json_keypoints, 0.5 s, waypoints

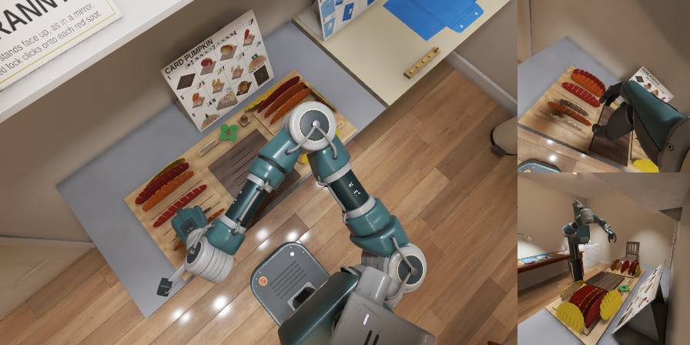R 422 133 339, 0 0 -100, 100 0 0, 46, tips 15 16 124, 24 76 126, 6 78 125, -10 40 66, -22 39 59. Base. Camera 271 44 1082, 20 -19 -96, -65 -76 1
{"arm": {"points": [422.1, 133.4, 459.1, 389.2, 132.9, 339.1, 455.3, 132.9, 339.1], "thumb": [15.1, 15.9, 124.4], "index": [23.8, 75.7, 125.7], "middle": [6.0, 78.2, 125.4], "ring": [-10.2, 40.0, 65.8], "little": [-21.8, 39.0, 59.5]}, "base": [0.0, 0.0, 0.000]}

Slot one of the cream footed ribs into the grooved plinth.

{"arm": {"points": [428.9, 140.3, 399.1, 409.2, 140.4, 279.1, 448.3, 140.4, 279.1], "thumb": [15.1, 26.9, 124.4], "index": [23.9, 61.8, 125.8], "middle": [6.0, 61.9, 125.5], "ring": [-10.5, 40.9, 66.5], "little": [-21.5, 39.0, 59.3]}}
